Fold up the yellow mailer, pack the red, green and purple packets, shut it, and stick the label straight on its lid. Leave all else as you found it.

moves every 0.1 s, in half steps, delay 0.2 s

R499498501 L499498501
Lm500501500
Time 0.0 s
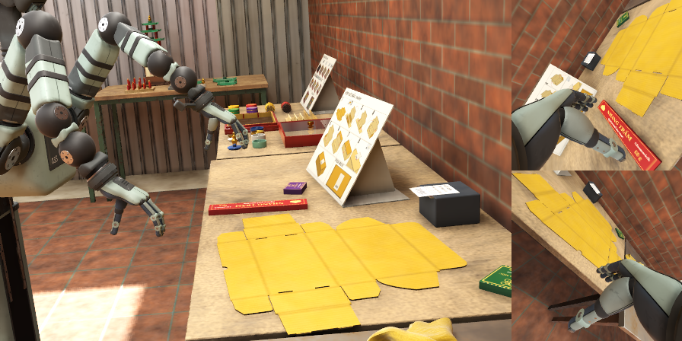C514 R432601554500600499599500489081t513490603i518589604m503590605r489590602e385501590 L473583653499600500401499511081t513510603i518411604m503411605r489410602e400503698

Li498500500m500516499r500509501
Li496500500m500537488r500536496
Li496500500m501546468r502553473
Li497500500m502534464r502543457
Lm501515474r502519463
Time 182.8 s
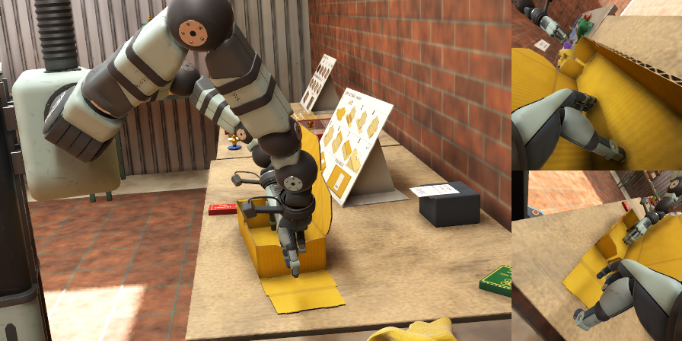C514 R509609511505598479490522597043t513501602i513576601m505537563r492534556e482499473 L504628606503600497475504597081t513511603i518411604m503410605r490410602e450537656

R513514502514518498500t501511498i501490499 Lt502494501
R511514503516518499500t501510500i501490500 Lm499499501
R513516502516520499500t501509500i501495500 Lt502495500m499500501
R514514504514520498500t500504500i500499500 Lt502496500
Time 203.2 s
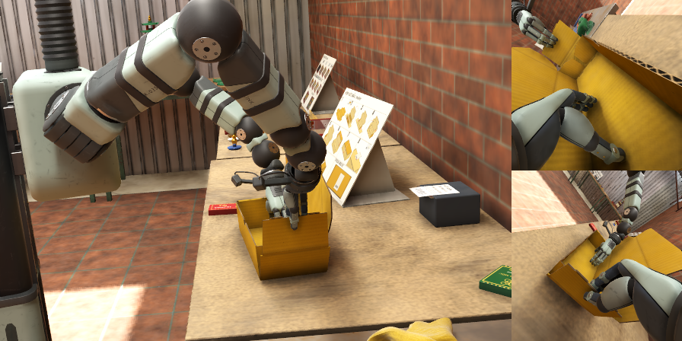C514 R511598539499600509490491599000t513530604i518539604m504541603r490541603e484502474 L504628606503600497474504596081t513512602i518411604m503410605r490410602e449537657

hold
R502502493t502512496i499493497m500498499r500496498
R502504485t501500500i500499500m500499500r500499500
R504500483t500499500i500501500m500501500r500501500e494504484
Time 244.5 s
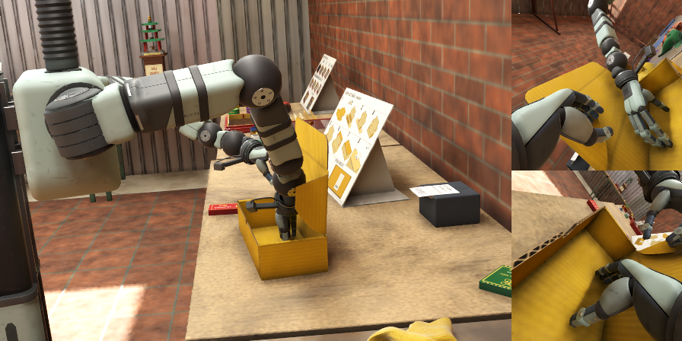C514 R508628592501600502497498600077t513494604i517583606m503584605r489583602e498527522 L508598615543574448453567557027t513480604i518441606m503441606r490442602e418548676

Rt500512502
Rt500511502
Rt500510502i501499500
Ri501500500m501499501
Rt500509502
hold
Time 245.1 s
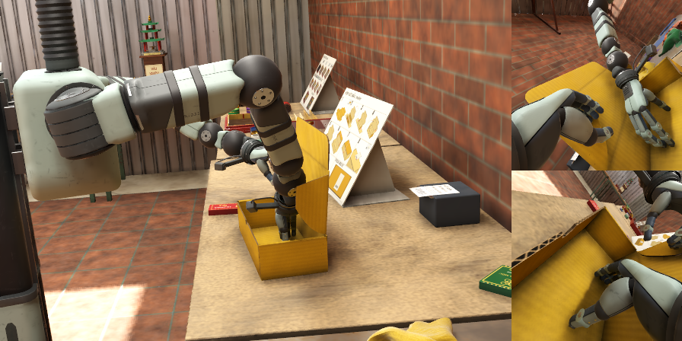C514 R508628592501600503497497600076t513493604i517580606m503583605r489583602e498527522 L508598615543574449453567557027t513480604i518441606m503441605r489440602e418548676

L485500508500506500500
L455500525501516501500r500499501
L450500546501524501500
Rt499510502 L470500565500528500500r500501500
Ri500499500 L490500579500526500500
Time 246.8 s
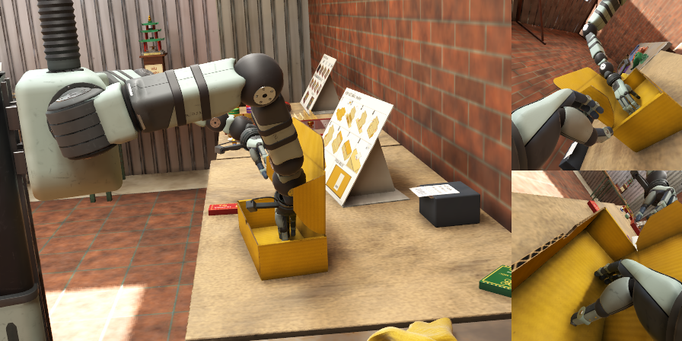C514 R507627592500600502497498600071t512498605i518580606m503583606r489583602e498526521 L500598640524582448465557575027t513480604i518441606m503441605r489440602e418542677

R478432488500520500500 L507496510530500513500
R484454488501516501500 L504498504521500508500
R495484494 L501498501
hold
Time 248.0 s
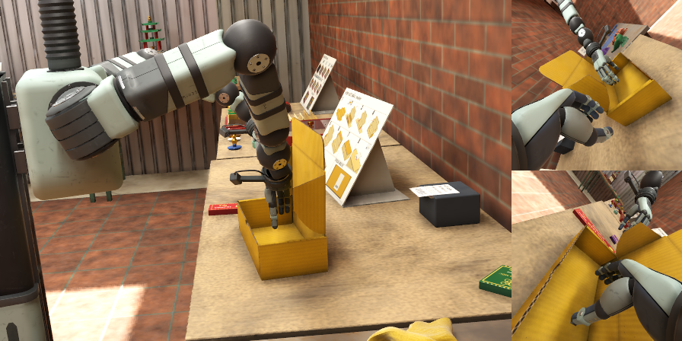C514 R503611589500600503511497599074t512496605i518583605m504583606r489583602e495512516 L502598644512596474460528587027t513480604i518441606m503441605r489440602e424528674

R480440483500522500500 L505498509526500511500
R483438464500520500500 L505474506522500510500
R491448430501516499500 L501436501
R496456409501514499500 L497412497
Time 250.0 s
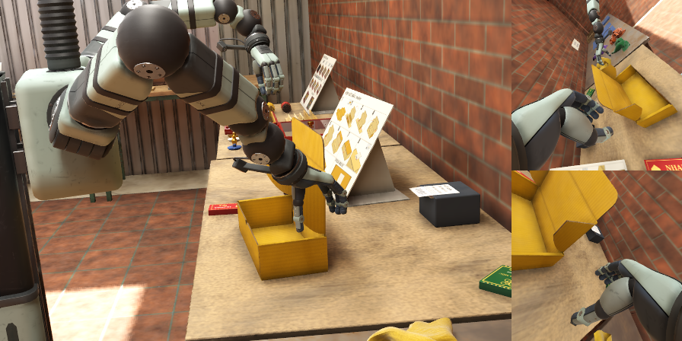C514 R523591520512599508580485558074t512496605i518583605m504583606r489583602e467504452 L503548647503600492458509591027t513480604i518441606m503441605r489440602e423497662

R516510485501510499500
hold
hold
hold
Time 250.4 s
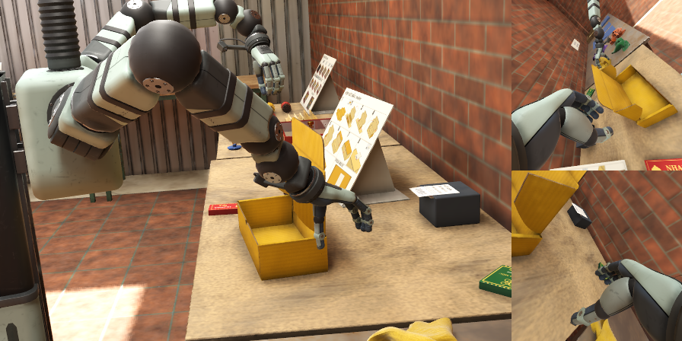C514 R531596514515599508587483545074t512496605i518583605m504583606r489583602e470509451 L503548647503600492459509591027t513480604i518441606m503441605r489440602e423497662

hold
hold
R496498498 L494498500e504508502
hold
hold
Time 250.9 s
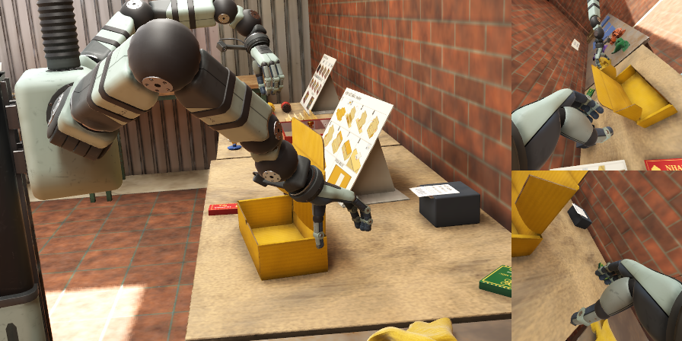C514 R531595514515599508587483546074t512496605i518583605m504583606r489583602e470509452 L503548647503600492459509591027t513480604i518441606m503441605r489440602e423497662

hold
hold
hold
B506503499
B515508499
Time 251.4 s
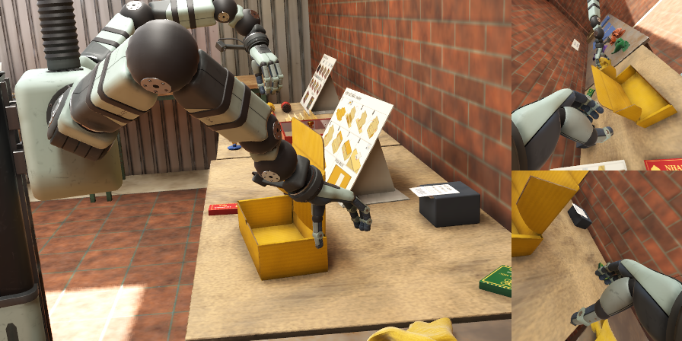C514 R530595514515599508587483546074t512496605i518583605m504583606r489583602e470509451 L502548647503600492459509591027t513480604i518441606m503441605r489440602e423498663

B524513498
B533517497
B540520496
R500498503 B546523495
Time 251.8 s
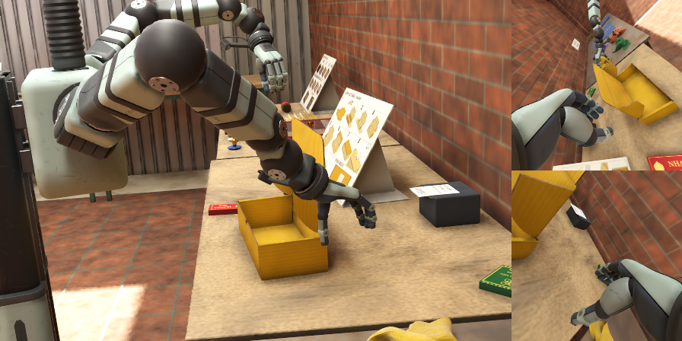C514 R533595516515598508587483545074t512496605i518583605m504583606r489583602e474509456 L505547649504600492459508591027t513480604i518441606m503441605r489440602e428498667

B549525495
B551526495
B551526495
B549525495
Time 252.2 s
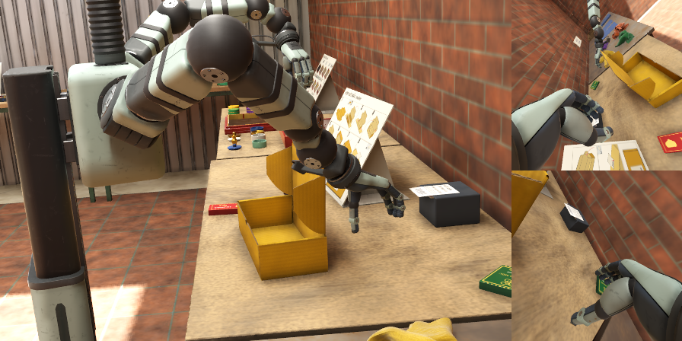C514 R548595530515599508588483544074t512496605i518583605m504583606r489583602e489509470 L522548663503600492460509591027t513480604i518441606m503441605r489440602e446498682

B545522496
B540520496
B532517497
B523512498
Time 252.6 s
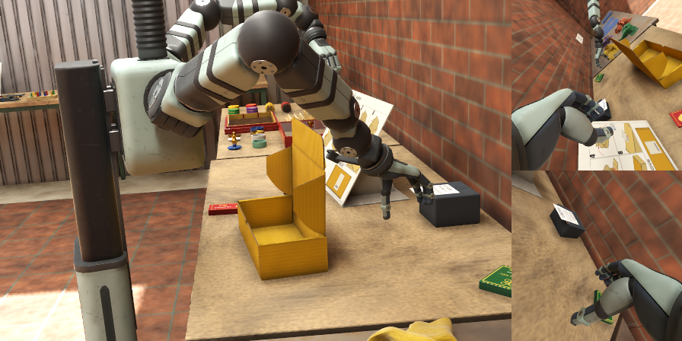C514 R568595547515599507589483543074t512496605i518583605m504583606r489583602e505509485 L544548680503600492461509592027t513480604i518441606m503441605r489440602e465498698

B515507499
hold
hold
L496498496
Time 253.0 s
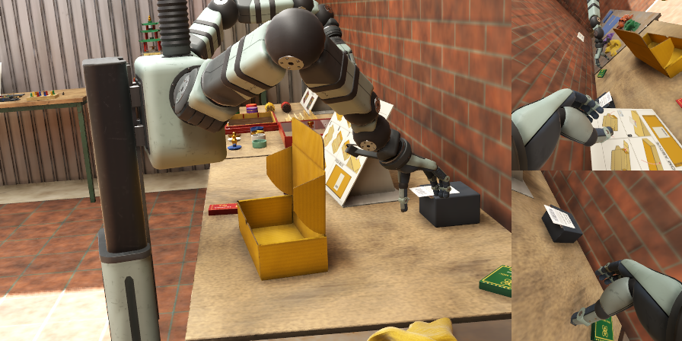C514 R577595554515599507589483542074t512496605i518583605m504583606r489583602e513509493 L554548688503600492462509592027t513480604i518441606m503441605r489440602e474498707

hold
hold
hold
hold
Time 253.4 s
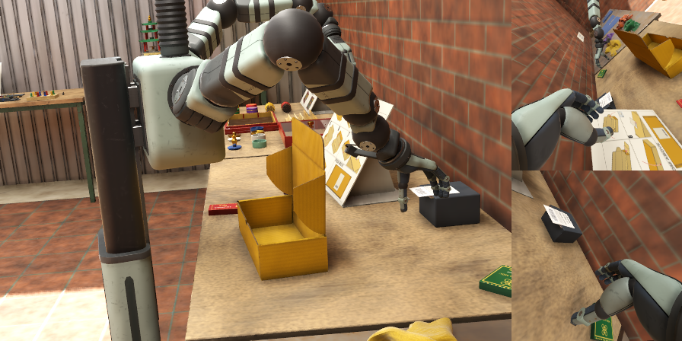C514 R576595553515599507589483542074t512496605i518583605m504583606r489583602e513509493 L553548687503600492462509592027t513480604i518441606m503441605r489440602e475498706

hold
hold
hold
R530512468499490501500
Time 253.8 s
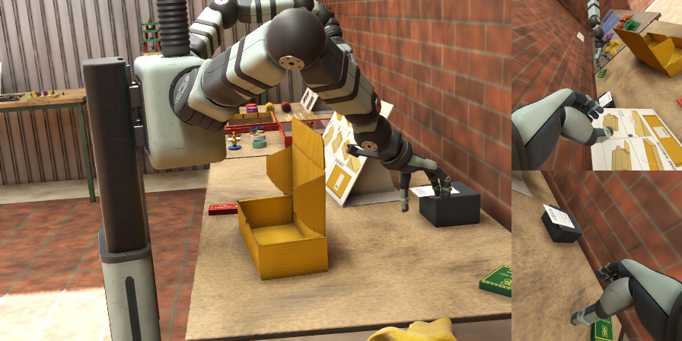C514 R577595554515599507589483542074t512496605i518583605m504583606r489583602e513509493 L554548688503600492462509592027t513480604i518441606m503441605r489440602e475498706

R561526437497482506500
R573532423497480508500
R573530423495478507500
R572530424496478504500
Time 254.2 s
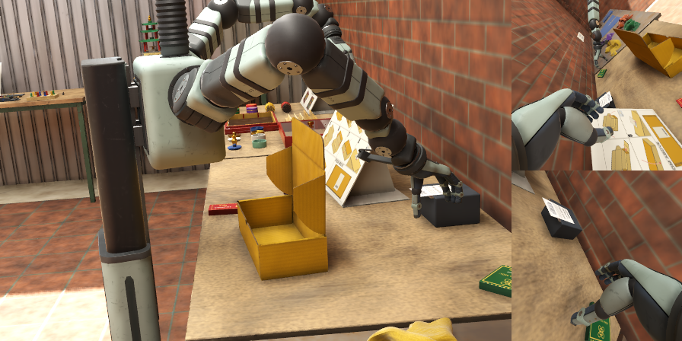C514 R583598547513599507586485548074t512496605i518583605m504583606r489583602e514512493 L553548688503600492462509592027t513480604i518441606m503441605r489440602e475498706

R569528427496480504500
R569528427497480506500
R566526433497480506500
R541518455497488503500
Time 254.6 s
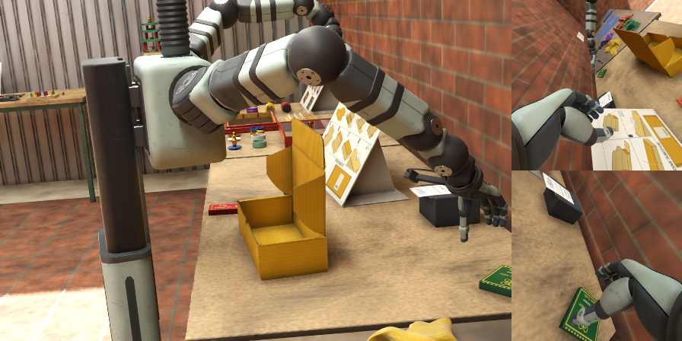C514 R600605531507600505578492562074t512496605i518583605m504583606r489583602e523517498 L554548688503600492462508592027t513480604i518441606m503441605r489440602e475498706

R512504484
hold
hold
hold
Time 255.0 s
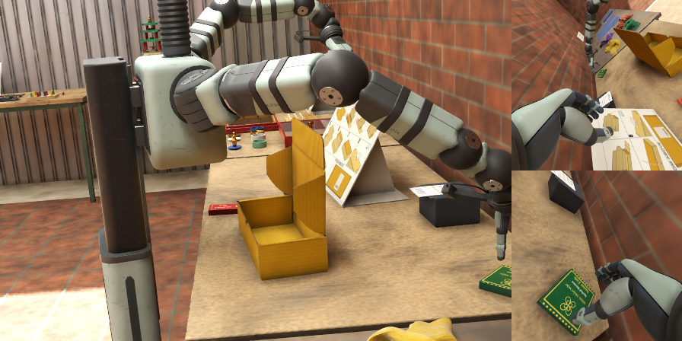C514 R610610521503600504571495570074t512496605i518583605m504583606r489583602e530526504 L554548687503600492462508592027t513480604i518441606m503441605r489440602e475498706

hold
Rt500499500i500501500
Rt500493498i500508497m500504498r500502499
Rt500485494i500515493m500511495r500509497
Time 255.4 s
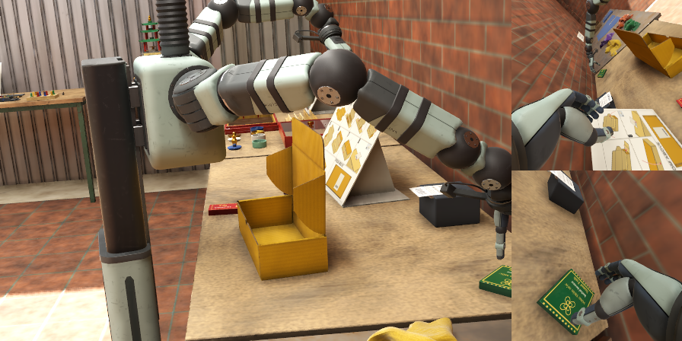C514 R609609521504600504572494569074t512496605i518583605m504583606r489583602e530526503 L554548688503600492462509592027t513480604i518441606m503441605r489440602e475498706

Rt500479489i500521488m500520490r500517493
Rt500480487i500519488m500520490r500519491
Rt500487489r500518489
Ri500506495m500508494
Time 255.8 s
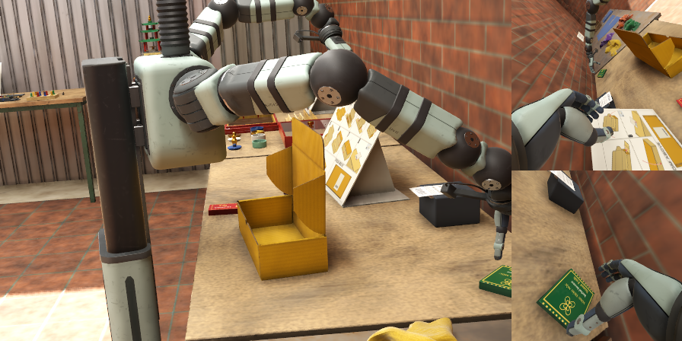C514 R609609521504600504572494569081t512482600i518598599m504594601r489592599e530526503 L554548688503600492462509592027t513480604i518441606m503441605r489440602e475498706

Ri500502498m500505496r500507495
Rr500503498
R499508501t500503503i500496504m500496504r500496503
R504528504i500499500m500499500
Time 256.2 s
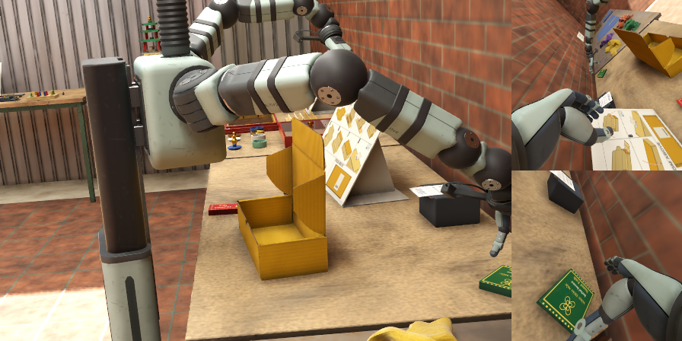C514 R609609521504600504572494569081t512469589i518610590m503609592r489610589e530526503 L554548688503600492462509592027t513480604i518441606m503441605r489440602e475498706

R510544505499500499500t500504503i500497501m500499500
R512550505t500501501i500497502m500498502
R510546505i500501500m500500501
R501538501t500502502i500499501m500499501
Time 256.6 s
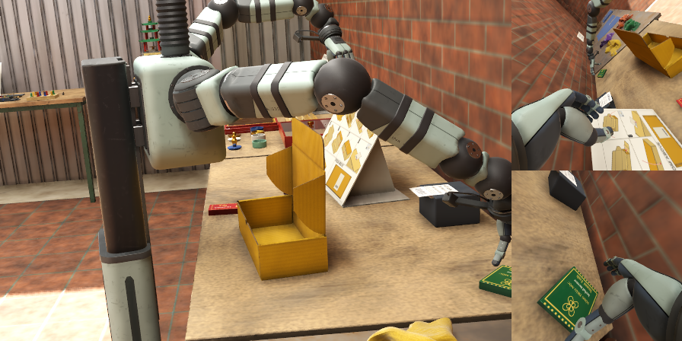C514 R610614522504600504572495570081t512471591i518608591m503608593r489607591e533531505 L554548688503600492462509592027t513480604i518441606m503441605r489440602e475498706

R497532500t500500501i500499501m500498501
R496530501t500501501m500498501
R496524501t500505502i500497502m500497501
R499512501t500500499i501500500m500501500
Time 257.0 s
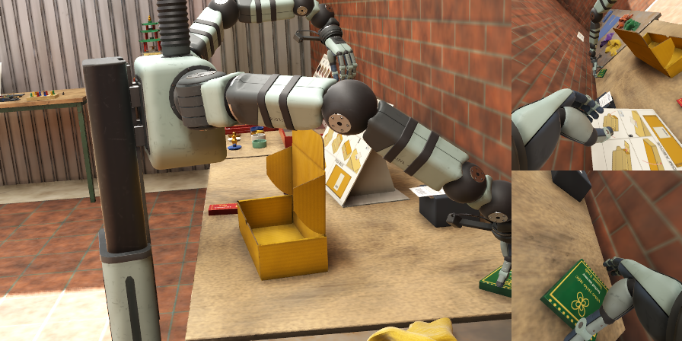C514 R612625522504600504572495570081t512473593i518606593m503607594r489606591e535539508 L554548688503600492462508592027t513480604i518441606m503441605r489440602e475498707

Rt500502502i500498501m500500501
Rt500505504i500497502m500498501
Rt500508505i499495503
Rt500496498i500502500m500501500
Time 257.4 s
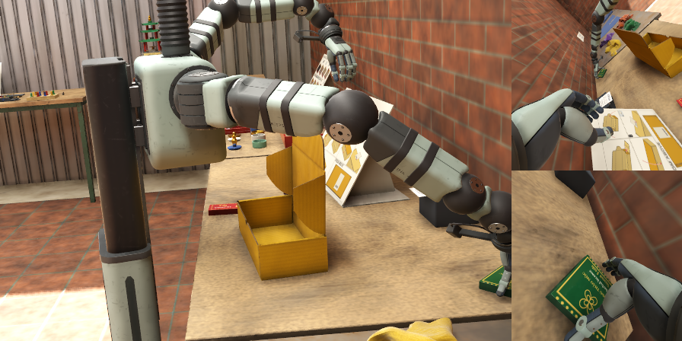C514 R613628523504600504572494570081t513476595i518604594m503606595r489606591e535543509 L554548688503600492462509592027t513480604i518441606m503441605r489440602e475498707

Rt500494496i500503498m500502500
R496496501
Ri500501499
hold
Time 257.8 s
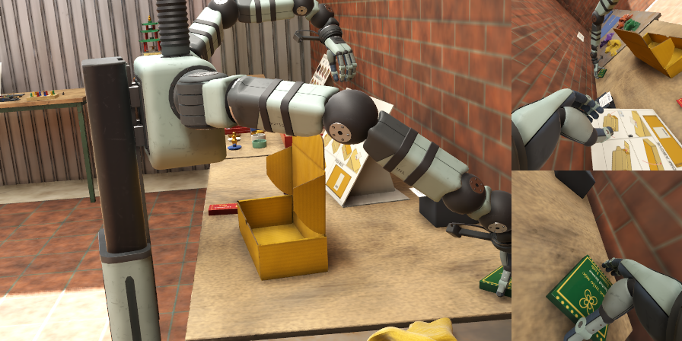C514 R612628523504600504572494570081t513475595i518604595m503606595r489606591e535543509 L554548688503600492462509592027t513480604i518441606m503441605r489440602e475498707

hold
Rt500503502i500497502m500496503r500498502
R497498500t500505503i500495504m500494504r500496504
Rt500504503i500495504m500494504r500495504
Ri500495504m500494504r500494504
Rt500501501i500494504m500494503r500494504
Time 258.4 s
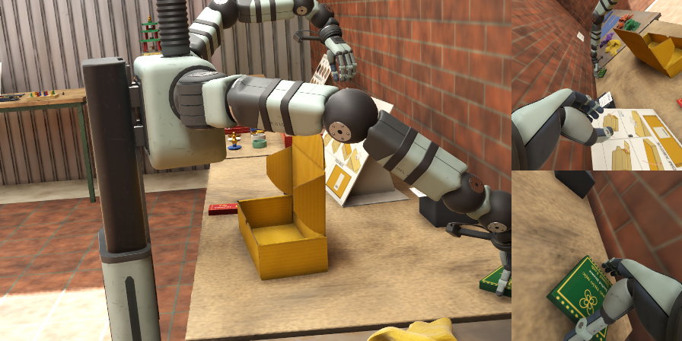C514 R612628522504600504572494570081t513475595i518603595m503604597r489605593e535543509 L554548688503600492462509592027t513480604i518441606m503441605r489440602e475498706

Rt500501501i500493504m500494503r500494503
Rt500502501i500492504m500495503r500494503
Rt500504502i500493503m500495502r500495503
Rt500504502i500499500m500495502r500496503
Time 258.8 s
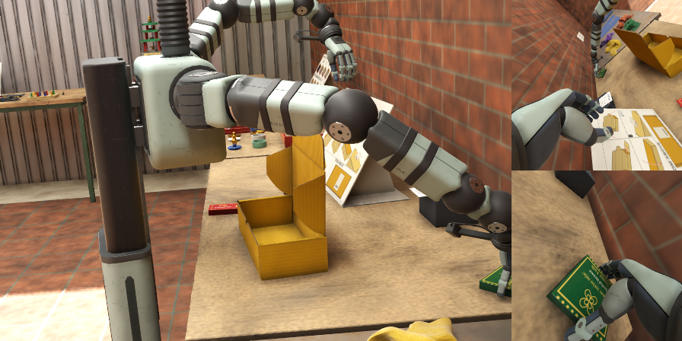C514 R612628522504600504572494570081t513479597i518597600m504596602r489598598e535543509 L554548688503600492462509592027t513480604i518441606m503441605r489440602e475498706

Rt500504502m500495501r500496502
Rt500499500r500494501
Rt500501500m500501500
Rt500507502i500497501m500499500r500499500
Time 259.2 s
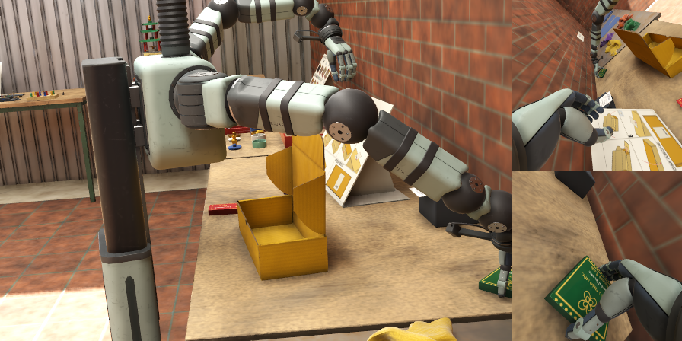C514 R612628522504600504572494570081t512483600i518592603m504589605r489591602e535543509 L554548688503600492462509592027t513480604i518441606m503441605r489440602e475498707

Rt500513504i500494502m500498500r500497501
Rt500513504i500493503m500496501
Ri500493502m500495501
hold
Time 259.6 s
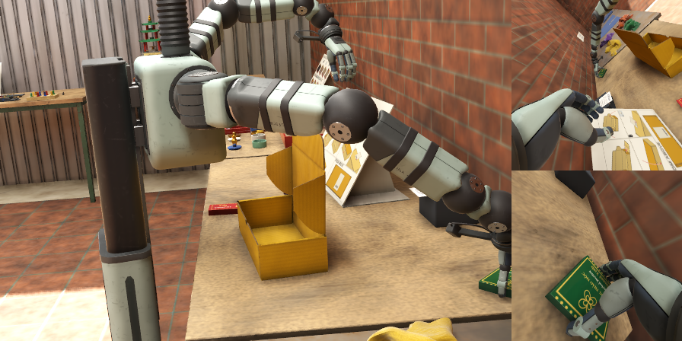C514 R612628522504600504572495570081t513485600i518591603m504590605r489589602e535543509 L554548688503600492462509592027t513480604i518441606m503441605r489440602e475498706

Rt499510502
Ri500493502r501495501
R497492500500500500500
R499482501
R497464500t497508502m500494501
R496444501
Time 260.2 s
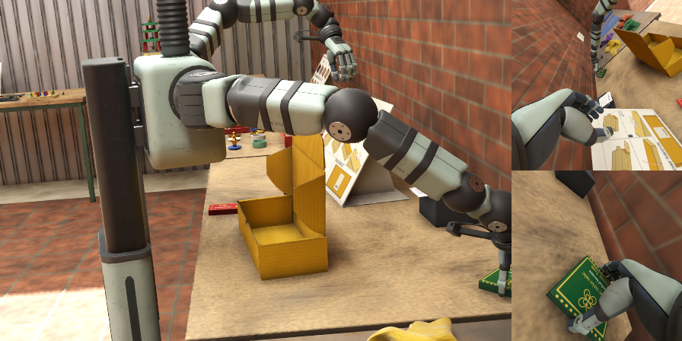C514 R612628522504600504572495570081t514488602i518591603m503590605r489590602e535542509 L554548688503600492462509592027t513480604i518441606m503441605r489440602e475498706

R496428501
R497424503
R497422503
R499416501
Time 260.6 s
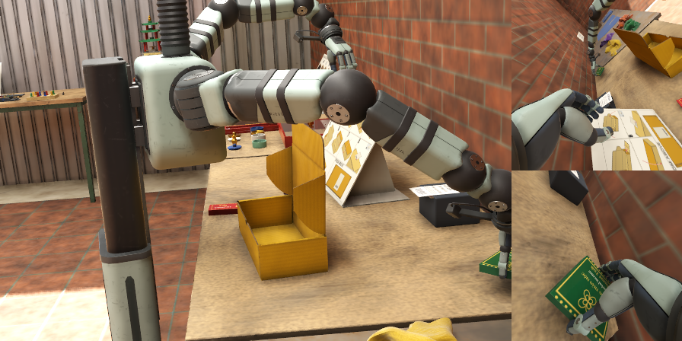C514 R612619522504600504572495570081t513487602i518590603m503589605r489589602e534532507 L554548688503600492462508592027t513480604i518441606m503441605r489440602e475498707

R497410500e482450492
R496406501e485452495
R497422503e487462501
R497462503
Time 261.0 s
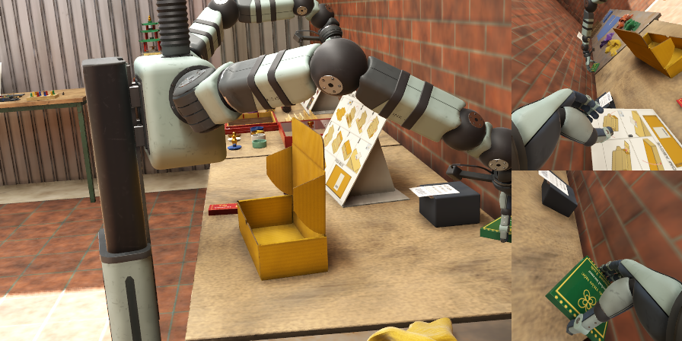C514 R612602522504600503572495569081t513487602i518590603m503590605r489589602e530520505 L554548688503600492462509592027t513480604i518441606m503441605r489440602e475498707

hold
hold
hold
R497496500
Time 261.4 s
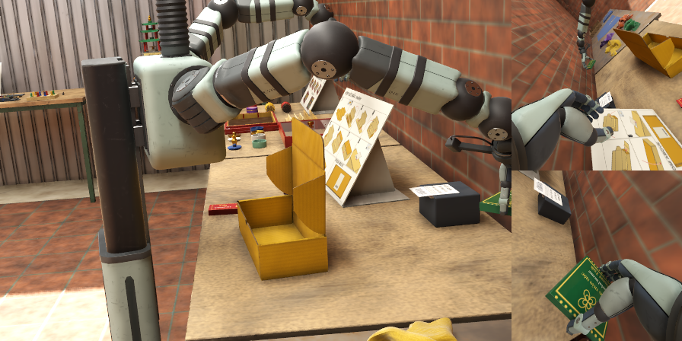C514 R612589523504600503572495569081t513487602i518590603m503590605r489589602e528515504 L554548688503600492462509592027t513480604i518441606m503441605r489440602e475498706

hold
Rt498508501r500494502 B494502493
B482506479
B470511464
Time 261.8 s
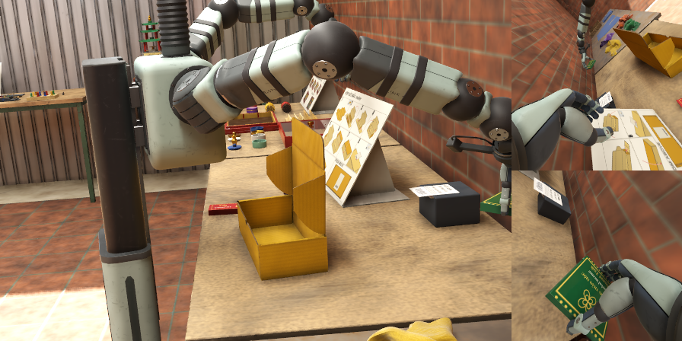C514 R612589522504600504572495569081t513487602i518590603m503590605r489589602e528515504 L554548688503600492462508592027t513480604i518441606m503441605r489440602e475498706

B459515452
B450518442
B445520435
Rt496506501i500492502m501494501r501495501 B444521432
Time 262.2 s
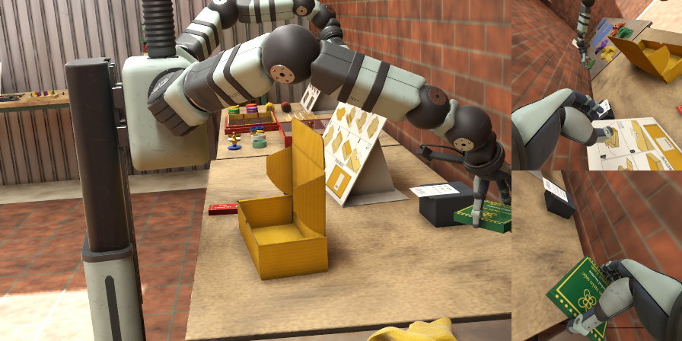C514 R592589507504600503578495562081t514487602i518591603m503590605r489589602e505514497 L550548677502600492472508596027t513480604i518441606m503441605r489440602e472498704

B446521435
B450519440
B458516449
B468511462
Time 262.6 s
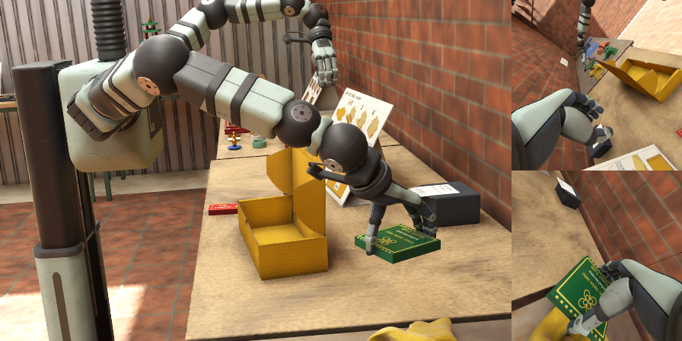C514 R544589482505600502589494545081t513487601i518590603m504589605r489589602e459515490 L537548657501600492491508599027t513480604i518441606m503441605r489440602e468498699

B480507476
B493502491
hold
hold
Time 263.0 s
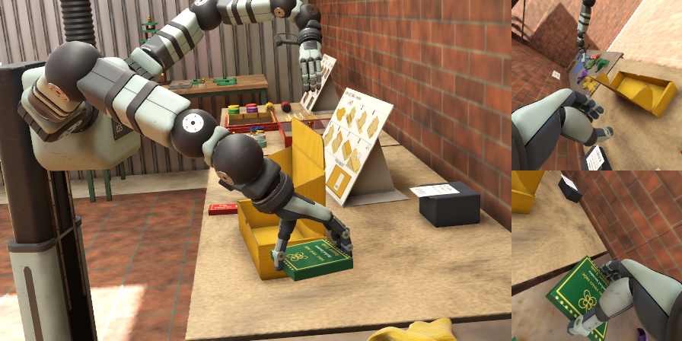C514 R514589472505600502594494534081t512487601i518590603m504589605r490589602e431515491 L528548647500600491504509600027t513480604i518441606m503441605r489440602e466498696

Rt499507502m500495501
hold
hold
hold
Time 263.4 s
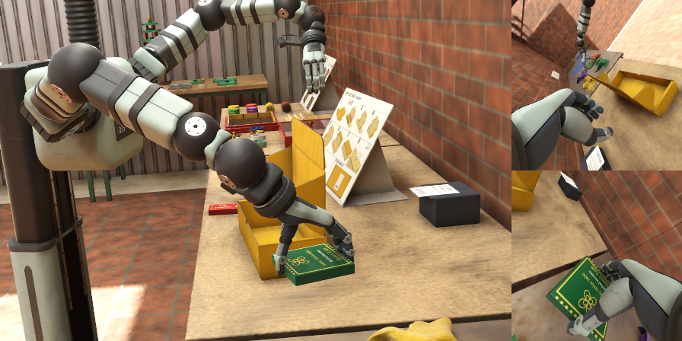C514 R515590472505600502594495534081t512486601i518590603m504589605r490589602e430515490 L531549646499600492504508600027t513480604i518441606m503441605r489440602e466498696

hold
R500500508500498500500
R485496543500490500500
R470490581500480500500
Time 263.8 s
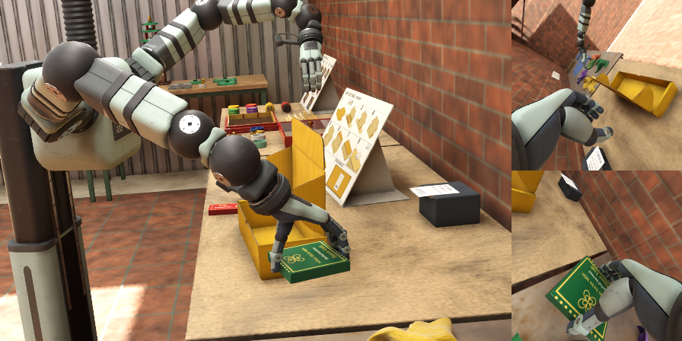C514 R514589472505600502594495533081t513486601i518590603m504589605r490589602e430515490 L529548647499600491504509600027t513480604i518441606m503441605r489440602e465498696

R465486602500474500500
R465488602500474500500
R468492602500476500500
R470492598500476500500
